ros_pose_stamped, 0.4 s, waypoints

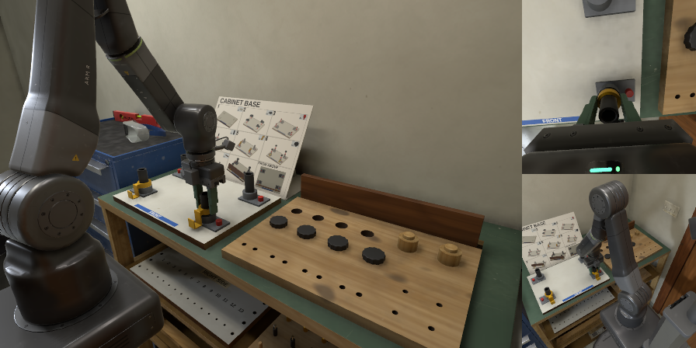R 406 18 63, 0 0 -100, 0 -100 0, 41. Base. Camera -50 -575 443, 69 61 -37, 65 -76 -4
pose: {position: {x: 0.4056, y: 0.0177, z: 0.0628}, orientation: {x: -1.000, y: -0.001, z: 0.000, w: 0.001}}
gripper: {position: 0.0407}
base: {forward: 0.0000, left: 0.0000, turn_left: 0.000}

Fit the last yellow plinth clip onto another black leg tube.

pose: {position: {x: 0.4043, y: 0.0172, z: 0.0489}, orientation: {x: -1.000, y: -0.001, z: 0.001, w: 0.000}}
gripper: {position: 0.0308}
base: {forward: -0.0001, left: -0.0001, turn_left: 0.000}
